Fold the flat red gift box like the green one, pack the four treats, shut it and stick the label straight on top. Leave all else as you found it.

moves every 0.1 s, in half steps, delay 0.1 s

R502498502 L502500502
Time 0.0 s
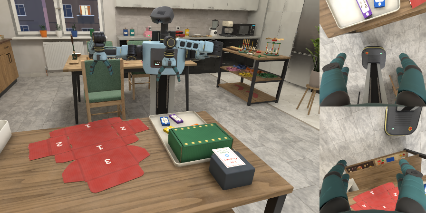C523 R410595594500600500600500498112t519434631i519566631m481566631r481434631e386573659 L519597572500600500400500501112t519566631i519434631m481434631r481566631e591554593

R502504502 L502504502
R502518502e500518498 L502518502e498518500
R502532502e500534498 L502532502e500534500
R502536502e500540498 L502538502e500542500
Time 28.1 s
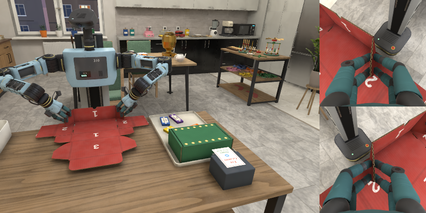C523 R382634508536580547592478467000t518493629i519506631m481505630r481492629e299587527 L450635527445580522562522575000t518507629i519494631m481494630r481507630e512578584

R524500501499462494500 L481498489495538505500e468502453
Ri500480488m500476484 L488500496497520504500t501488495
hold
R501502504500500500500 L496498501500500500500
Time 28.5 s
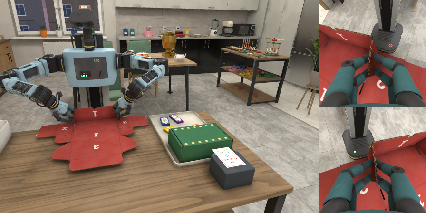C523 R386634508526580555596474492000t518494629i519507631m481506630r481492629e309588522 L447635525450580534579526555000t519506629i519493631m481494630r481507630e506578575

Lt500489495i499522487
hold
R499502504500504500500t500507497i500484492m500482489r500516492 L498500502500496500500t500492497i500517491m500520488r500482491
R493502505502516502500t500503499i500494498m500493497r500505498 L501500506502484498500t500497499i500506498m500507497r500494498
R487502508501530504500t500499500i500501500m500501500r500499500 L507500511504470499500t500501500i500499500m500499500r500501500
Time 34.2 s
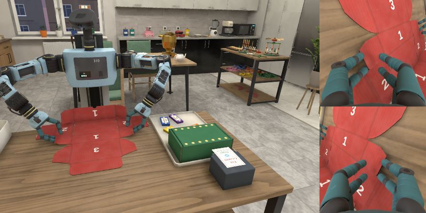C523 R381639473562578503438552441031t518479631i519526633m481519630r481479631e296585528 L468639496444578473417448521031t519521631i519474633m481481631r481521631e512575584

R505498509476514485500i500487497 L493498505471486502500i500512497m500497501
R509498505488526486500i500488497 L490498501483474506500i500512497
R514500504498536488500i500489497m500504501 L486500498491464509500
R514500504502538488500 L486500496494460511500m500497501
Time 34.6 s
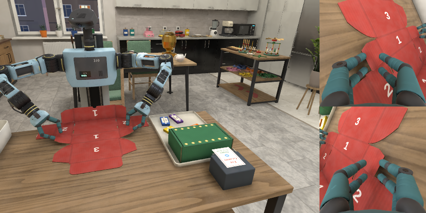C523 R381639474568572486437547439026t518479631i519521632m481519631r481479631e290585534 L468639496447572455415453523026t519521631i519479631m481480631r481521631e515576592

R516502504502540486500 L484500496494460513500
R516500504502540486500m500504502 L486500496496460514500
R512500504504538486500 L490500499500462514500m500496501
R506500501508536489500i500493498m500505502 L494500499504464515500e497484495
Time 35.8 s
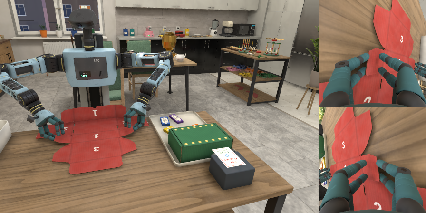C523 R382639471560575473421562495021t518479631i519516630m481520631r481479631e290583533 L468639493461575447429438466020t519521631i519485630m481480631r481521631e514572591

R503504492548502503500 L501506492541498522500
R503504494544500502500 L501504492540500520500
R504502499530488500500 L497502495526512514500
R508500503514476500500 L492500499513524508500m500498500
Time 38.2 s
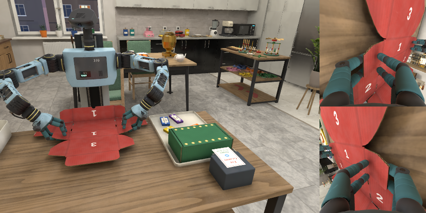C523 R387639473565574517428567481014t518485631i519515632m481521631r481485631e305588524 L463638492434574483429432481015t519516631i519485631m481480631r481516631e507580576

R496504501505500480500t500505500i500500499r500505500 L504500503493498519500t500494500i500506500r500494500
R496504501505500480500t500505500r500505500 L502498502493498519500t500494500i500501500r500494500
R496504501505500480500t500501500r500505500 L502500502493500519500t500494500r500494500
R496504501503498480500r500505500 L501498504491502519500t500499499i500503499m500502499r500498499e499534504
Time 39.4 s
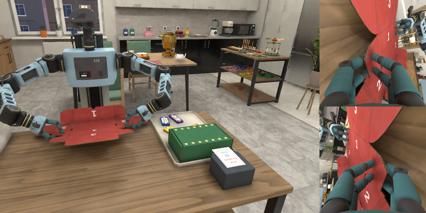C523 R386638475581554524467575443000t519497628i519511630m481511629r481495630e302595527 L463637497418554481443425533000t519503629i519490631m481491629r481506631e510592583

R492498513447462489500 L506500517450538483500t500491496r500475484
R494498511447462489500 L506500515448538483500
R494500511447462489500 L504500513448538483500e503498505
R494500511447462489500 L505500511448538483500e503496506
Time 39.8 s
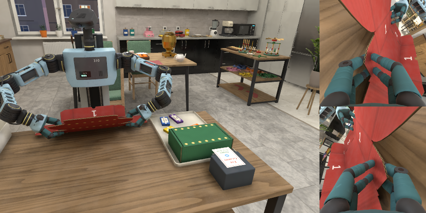C523 R385637477580555525487555417000t519498628i519511631m481510629r481495630e300596528 L464636499419555482448445565000t519502628i519489631m481491629r481506631e511593585

R494502511445464490500 L505500511448536483500
R494500511445466492500t499507497i500475486m500486492e489496507 L503500510446534480500
R496500512443466492500e487494508 L503500510446532478500
R496500512442468494500 L503500510447532476500
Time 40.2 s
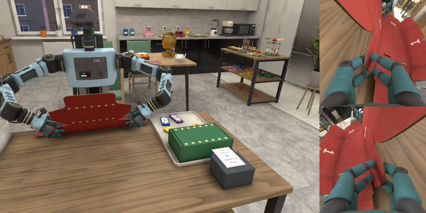C523 R384637479579557523509526404000t519499628i519512631m481510629r481495630e299597529 L464637501420557481460474588000t519502628i519489631m481491629r481506630e512593587

R498500512442470496500i500474485 L503500510447530474500t499493497
R498500512442472496500 L501500510447530474500
R498500512440472496500 L501498510447528472500
R498500512440472496500 L499498510445526472500i500528484m500516491
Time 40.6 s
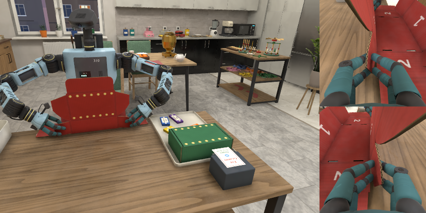C523 R384637480578560517527491404000t519498628i519511630m481511629r481496629e295596532 L465637502424560476476509597000t519502628i519490631m481490629r481505630e513593591

R500500514440474496500 L498500512445524472500
R500500514440476498500 L496498514445522472500
R500502516440480498500r500520487 L494500513448520470500i500526485r500478485
R500502516439480500500 L494500513448518468500
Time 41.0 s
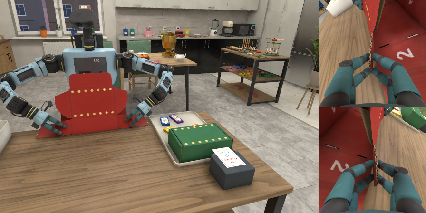C523 R384637482578562507541457419000t519497628i519510630m481511629r481497629e291597536 L464637504429562466494543590000t519504629i519491631m481490629r481504630e515593598

R499502518437482499500e472488526 L492502515448518468500e509488536
R499504518437484501500e472486526 L492502515448518466500
R499504518437484501500e474486527 L490502515448516466500
R501504518443486502500 L490500515450514469500
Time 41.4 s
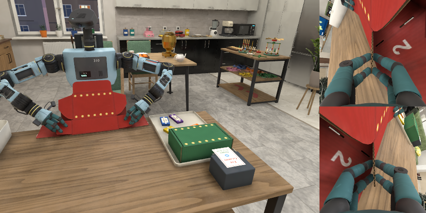C523 R384638484579561492548431446000t518496629i519509629m481511629r481497629e285595541 L464637506436561454514569571000t519505629i519491630m481490629r481504629e517591605

R502502514460490500500 L492500511465510479500
R501504506484496500500 L495502505485504490500
R501502496514504500500 L501504496513496506500
R501502490540512502500 L503504490534488519500
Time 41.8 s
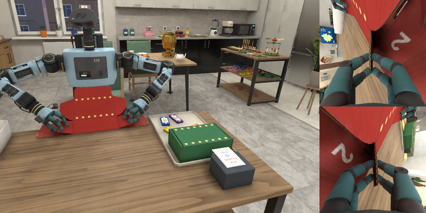C523 R384638486580558482551420468000t518498628i519511630m481511628r481497629e283594544 L463636507440558445528580553000t519503629i519490631m481491629r481504630e518591609

R502498486554516502500 L506502487547484527500
R502496486560518502500 L506498487552482530500
R502492486560520502500m501485492r500518488 L506498487555480528500
R502492486560520504500 L506498489555480526500
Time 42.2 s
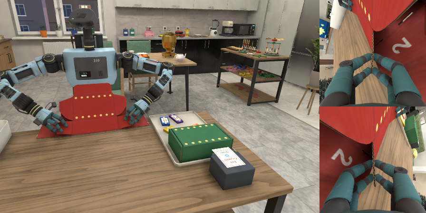C523 R384638484578562493548432444000t518496629i519509629m481511628r481498629e286595541 L464637505435561454514568572000t518505630i519492630m481490629r481504629e517592604

R502494486560522506500 L506498489555478524500t500489495i500523487r500479486
R502496486559522510500 L506498489557476522500e488496454
R504496488559524514500 L503498490558474518500
R504496488556526516500 L503498490556474516500
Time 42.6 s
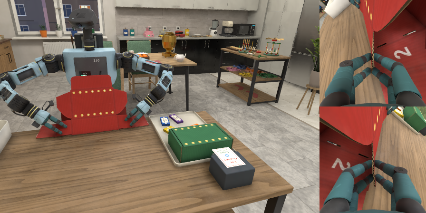C523 R384637482576564509540464416000t518496629i519509629m481511628r481497629e293596534 L465637503430564469492536593000t518505630i519492630m481490629r481504629e515592595

R503496492554530516500e528490474 L501498494555470514500
R503496496550534515500 L498498500551466511500
R501496506540542514500 L493496509543458510500
R500496516533550511500 L489496519533450507500
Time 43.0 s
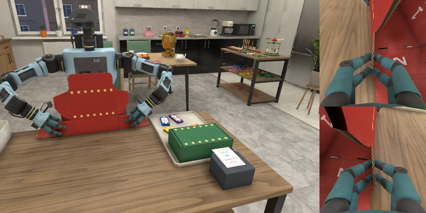C523 R385637480573566517525497403000t518495629i519508629m481511628r481498629e296595531 L465637502428566478473503596000t518505630i519492630m481489629r481503629e514592591

R501498524521558509500 L482498528523442505500
R502498531515562506500 L477498533516440502500m500518490
R505498533510562503500 L473498533510438501500
R509498534508562501500 L470498530508438501500
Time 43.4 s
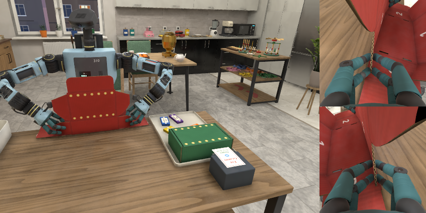C523 R384637483574567504495511401000t518495629i519508629m481511628r481498629e290593535 L463636506434567466445489583000t518505630i519492630m481489629r481503629e516589599

R513498534508562501500m500484492r500517490 L464496525507438505500
R516498532508562499500 L460496523505438507500
R520498531506562497500 L457496520505438507500e503486510
R524498530505562495500 L455498516503440506500
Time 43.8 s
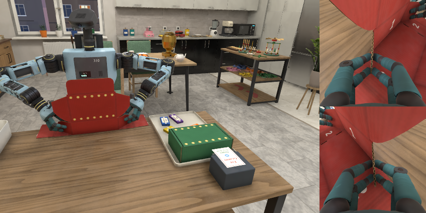C523 R386637487570568479458516411000t518495629i519509629m481511628r481498629e284589541 L459636510450568446418484555000t518505630i519492630m481489629r481503629e518586608

R527498526505562495500 L454498512503440508500r500481488
R527496522505558495500 L456498508501442508500
R520496515503540494500 L467498503499458506500
R513496508499520496500e510506489
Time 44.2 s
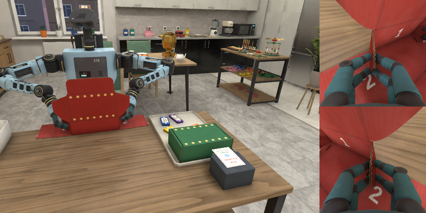C523 R389637491559568457428521434000t518495630i519508629m481511628r481497629e285591540 L452636512470568433405479521000t518505630i519492630m481490629r481503629e518587606

R507496505498506498500 L492498501
hold
hold
R501498504
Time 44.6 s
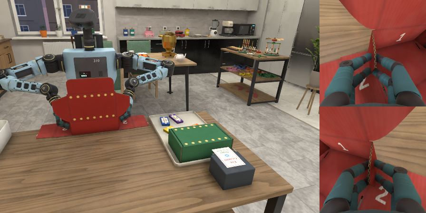C523 R390636492556567452422523441000t518495630i519508629m481511628r481497629e286592539 L451636512476567430403478512000t518506630i519492630m481490629r481503629e518588604

R501498504498496500500t500509496i500483491m500489495r500514492 L498498502498504500500t501491496i499518491m499513494r499484491
R496500499498484502500t500503499i500494498m500496499r500505498 L504500501498516498500t500497498i500506497m500504498r500494497
R493500495495470503500t500499500i500501500m500501500r500499500 L512500498499530496500t500501500i500499500m500499500r500501500
R487498490495460503500t500497500i500503500m500503500r500497500 L521500497499540496500t500503500i500497500m500497500r500503500
R488498488495456503500t500495500i500504500m500505500r500495500 L525500493499542496500t500505500i500496500m500495500r500504500
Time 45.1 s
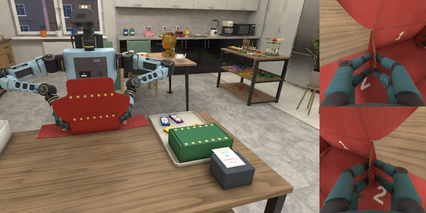C523 R390636492559568456427521435000t518494630i519510630m481512628r481496630e285591540 L452636512472567432404479519000t519506630i519490630m481489629r481505630e518587605

R486498486496456501500t500479500i500518500m500520501r500478500 L525500493497542495500t500520500i500483500m500480501r500520500
R486498486496458501500t500469501i500535500m500531503r500467501 L525498493497542495500t500530501i500467499m500469502r500532501
R486498486496458501500t500462501i500545499m500540502r500460501 L525498495497542495500t500537500i500459498m500461502r500540501
R481494489495460503500t500461500i500542500m500535502r500459500 L527492498499542496500t500538500i500460499m500461501r500541500
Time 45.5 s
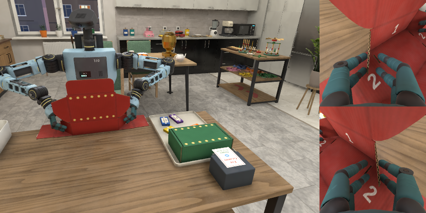C523 R387636489567568471446518418033t518476631i519525630m481527630r481479631e284588541 L456636511457568440412482543032t519524631i519476631m481473630r481521631e519585608

R458468498497466504500t500472500i500527500m500527500r500467500 L540468518501536496500t500530500i500471500r500533500
R434440511505474509500t501482499i500513500m500515499 L551442539509526495500m500484499
R425428534521484521500 L544430561529516492500r500511499
R430434551535488535500 L529434569546510486500
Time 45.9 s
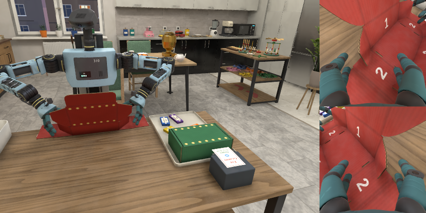C523 R381632488570570484463516408112t518437632i519565631m481564632r481438632e282586543 L463632513447570451422484561112t519564632i519436631m481436632r481562632e519583611

R438456550533480541500 L520456561549520483500
R444478539521466535500 L522478547537534481500
R453500520501452520500 L524500530510548483500
R464514501484442502500 L528516514485558490500e500498488
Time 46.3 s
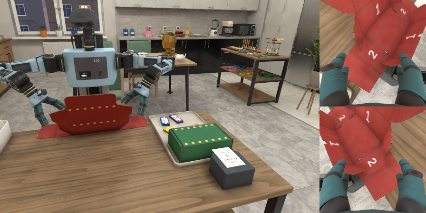C523 R369624496555583505470525408112t519434631i519566631m481565631r481434631e281582544 L468624524450583477428475565112t519566631i519434631m481434631r481566631e519580610

R469526490471438488500 L530526504470562496500
R476534483469440479500 L529534496464560501500
R484548484472448472500 L521548493462552509500
R496560487478458467500 L511560491463542519500
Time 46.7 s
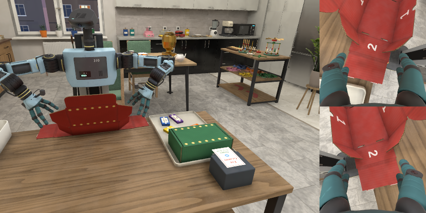C523 R363628495556582514510510401112t519434631i519566631m481565631r481434631e281584544 L473628525445582484459490591112t519566631i519434631m481434631r481566631e519581609

R510560497489474464500 L493560491472524524500
R523552505498488467500 L479550493482510526500
R521532507 L478530495491502519500
R511514506501500490500 L488514500
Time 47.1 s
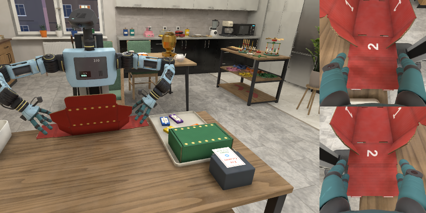C523 R365638494569570519526500403112t519434631i519566631m481565631r481434631e281588544 L471638523431570481473499596112t519566631i519434631m481434631r481566631e518586608

hold
hold
hold
hold
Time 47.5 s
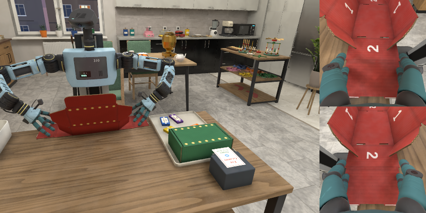C523 R366639495571568519526500403112t519434631i519566631m481565631r481434631e281588544 L470639523429568481473500596112t519566631i519434631m481434631r481566631e518586608

hold
L498498500
hold
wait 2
R516500504 L481500491500502500500
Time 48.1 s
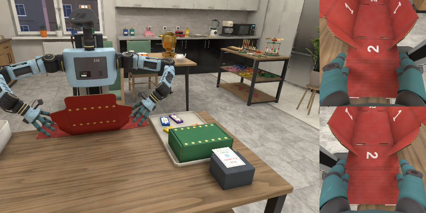C523 R366639495571568519526500403112t519434631i519566631m481565631r481434631e281588544 L470639523429568481473500596112t519566631i519434631m481434631r481566631e518586608

R533500507500502500500e512502484 L464500483
R549500511e515500480 L450500481
R553500513500502502500 L450502485
R550500515494500513500 L463508491
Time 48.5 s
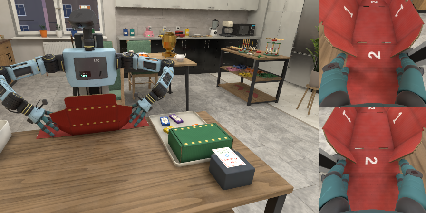C523 R373639496571568518525500403112t519434631i519566631m481565631r481434631e283589541 L463639520429568481474500597112t519566631i519434631m481434631r481566631e518587604

R545500512490500525500 L482514498
R545498510485500536500 L496514501
R547498511484500542500
R553498513484502544500
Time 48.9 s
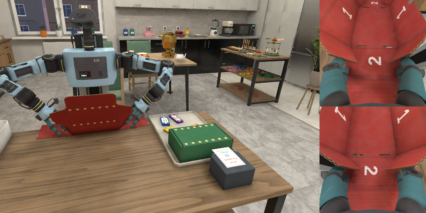C523 R381640498556582513526498403112t519433631i519567631m481565631r481434631e289588535 L461640519429568481474499597112t519566631i519434631m481433631r481566631e517588602

R561498515484502544500t500501500
R566498517484502542500
R570500518486502540500i500498501 Lm500501500
R572500518487502537500 Lt500500499
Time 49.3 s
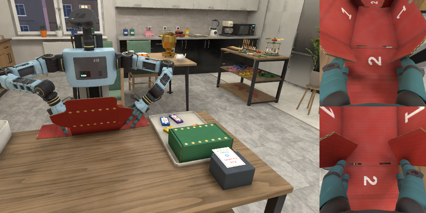C523 R389640500537593506525496403112t518434631i519567631m481565631r481434631e298586528 L461640519430569482474499597112t519566631i519434631m481433631r481567631e517588602

R566500517487502535500e600478451
R544500514491500523500i500499500 Lr500499501e500498498
hold
R506500503499500504500t500499500 Lt500500501m500501501r500498501
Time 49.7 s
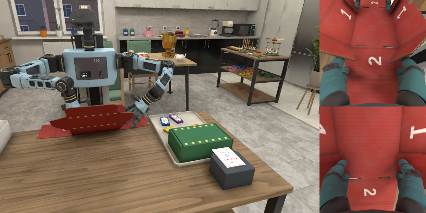C523 R399640502519598499525494403112t519435631i519565632m481565631r481434631e314583519 L461640519429568481474499596112t519566630i519434631m481434631r481567631e517588602

Ri500501500
hold
R494500499t500499500
R471498494503500496500i500502499
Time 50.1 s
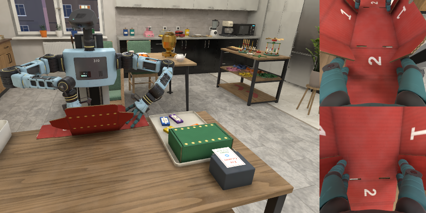C523 R400640502518598499525495403112t519434631i519565632m481565631r481434631e315583519 L461640519429568481474499596112t519566631i519434631m481433631r481566631e517587602

R443496488505500493500 Lm500502501
R424494481507500491500
R418494480509500491500 Lr500498501
R418494480509500491500
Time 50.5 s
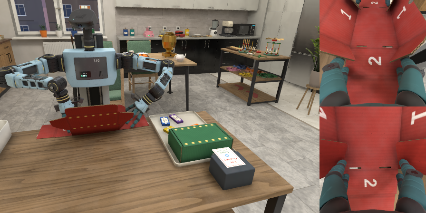C523 R388639499523597503525497403112t519434631i519566631m481565631r481434631e304584523 L461640519429568481474499596112t519566631i519434631m481433631r481567631e517587602

R422494483509500491500
R445496488
R473498494
Ri500499501 Lr500497500
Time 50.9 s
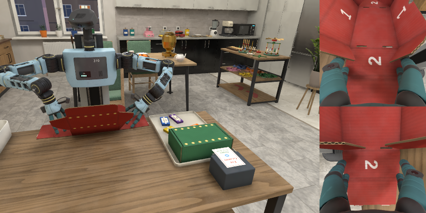C523 R378638497527596507525500403112t519434631i519567631m481565631r481434631e295584529 L461640519429568481474499597112t519566631i519434631m481433631r481566631e518587602

hold
Ri500499500 Lm500503501
Lr500497501
R500494500t500506500i500494500m500495500r500506500
R500458502500498500500t500512500i500488500m500489500r500512500 Lr500497502
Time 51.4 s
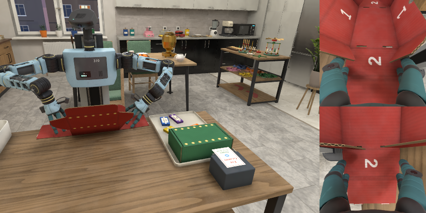C523 R378638497527596507525500403112t519434631i519565631m481565631r481434631e296584529 L461640519429568481474499596112t519566631i519434631m481433631r481567630e518587602

R501422504500494500500i500488500m500489500
R505412507498482502500t500510499i500489499m500489499r500510499e509468491
R509424507495468503500t500510499i500490499m500490499r500510499e516470486 Lr500496502
R511450506493460505500t500511500i500489500m500489500r500511500e520476487
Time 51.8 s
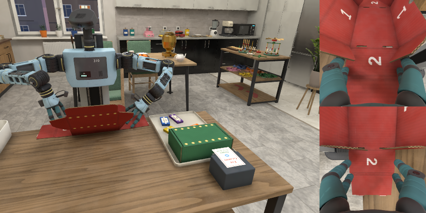C523 R378628497526596507529499404091t519446631i519553631m481554631r481446631e296581528 L461640519429568481474499596112t519566631i519434631m481434631r481567631e517587602

R511470506493458505500t500512500i500488500m500488500r500512500
R511484506493458505500t500513500i500487500m500488500r500512500
R510490503494458503500t500512500i500488500m500488500r500512500
R510494503494456503500t500512500i500488500m500488500r500512500
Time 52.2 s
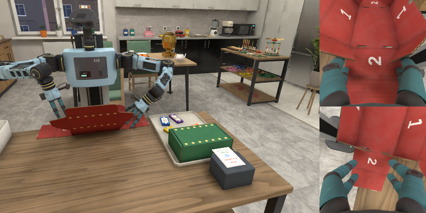C523 R380621498521597509552497414064t519460631i519540631m481541631r481459631e300577526 L461640519429568481474499597112t519566631i519434631m481434631r481567631e517587602

R512496504492456503500t500505500i500489500m500488500r500512500 Lm500503501r500496502
R512496504491456505500t500505500i500495500m500495500r500505500
R512496504491456505500t500504500i500496500m500495500r500505500
R514498504491446507500t500509498i500488497m500488497r500512497
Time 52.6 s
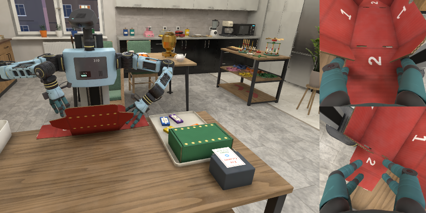C523 R381620499517598509573494432042t519470631i519528631m481529631r481471631e303577524 L461640519429568481474499597112t519566631i519434631m481434631r481567631e517587602

R517498506489434507500t500502500i500498500m500497500r500503500
R523500507487418508500e537492483 Lr500495501
R525500508484406510500e539490483
R525502508482400510500e543486484
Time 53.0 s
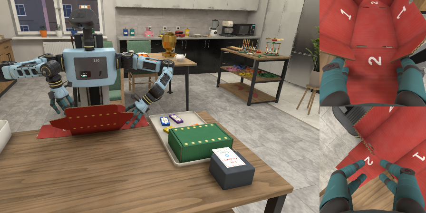C523 R385620500508599507596494472034t519475631i519525631m481524631r481475631e310576520 L461640519429568482474499597112t519566631i519434631m481434631r481566631e517587602

R525502508482402510500 Lm500504501
R517502506489432507500 Lr500495502
hold
R502498502498490502500
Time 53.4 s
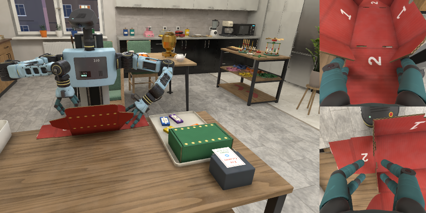C523 R388620501501600501598499521035t519474631i519526631m481525631r481474631e315575519 L461640519429568481474499596112t519566631i519434631m481434631r481566631e517587602

Lm500504502
hold
R500504498t500501500i500499500m500499500r500501500
R503522492506500501500t500505499i500493498m500493498r500507498
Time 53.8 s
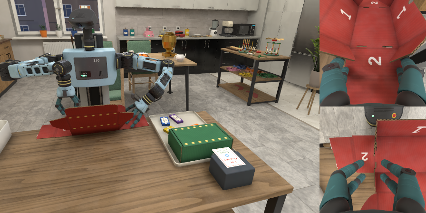C523 R389620501500600500597500526035t519474631i519526631m481525631r481474631e315575519 L461640519429568481474499597112t519566631i519434631m481434631r481566631e517587602

R508544483512500502500t500504500i500496500m500497500r500504500 Lr500494503
R511558477516500504500t500506499i500491498m500491498r500509498
R511560477516500504500t500499500i500501500m500501500r500499500
R508540487t500499501i500501501m500501501r500499501
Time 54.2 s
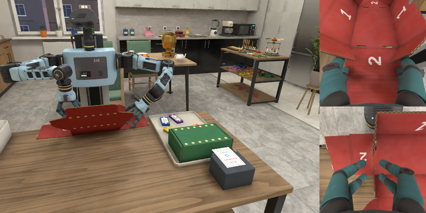C523 R390628498498600507597500526024t519479631i519520630m481520630r481481630e319579517 L461640519429568482474499597112t519566631i519434631m481434631r481566631e517587602

R503520494504500501500t500499501m500503501r500497501 Lm500504502r500494502
hold
hold
L498510502
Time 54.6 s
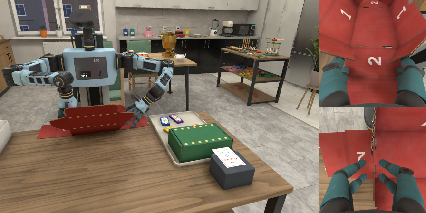C523 R391632497498599510597500526027t519478631i519522631m481522631r481478631e320580517 L461640519429568481474499597112t519566631i519434631m481434631r481566631e517587602

hold
Lm500505502
Rm500496501r500504501
Rm500491498r500509498 Lr500494502
hold
Rm500491498r500509498
Rm500491497r500509497
